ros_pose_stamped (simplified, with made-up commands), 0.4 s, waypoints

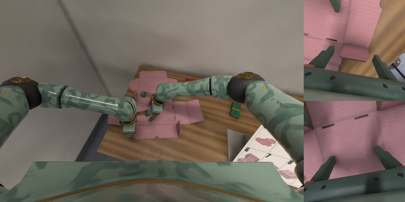R 433 8 817, -1 32 -95, 100 2 0, 100. L 313 97 859, 0 -1 -100, -100 -3 0, 96. Base. Head 0 57. Camera 110 0 1435, 54 0 -84, 0 -100 0
right_pose: {position: {x: 0.4326, y: 0.0079, z: 0.8173}, orientation: {x: -0.690, y: -0.705, z: -0.114, w: 0.115}}
right_gripper: {position: 0.1004}
left_pose: {position: {x: 0.3135, y: 0.0966, z: 0.8591}, orientation: {x: 0.719, y: -0.695, z: 0.004, w: 0.001}}
left_gripper: {position: 0.0958}
base: {forward: 0.0000, left: 0.0000, turn_left: 0.000}
head: {pan: 0.002, tilt: 1.000}

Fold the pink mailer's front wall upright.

right_pose: {position: {x: 0.4328, y: 0.0079, z: 0.8069}, orientation: {x: -0.691, y: -0.705, z: -0.114, w: 0.114}}
left_pose: {position: {x: 0.3216, y: 0.0950, z: 0.8378}, orientation: {x: 0.721, y: -0.693, z: 0.005, w: 0.002}}
base: {forward: 0.0000, left: 0.0001, turn_left: 0.000}
head: {pan: 0.004, tilt: 1.000}
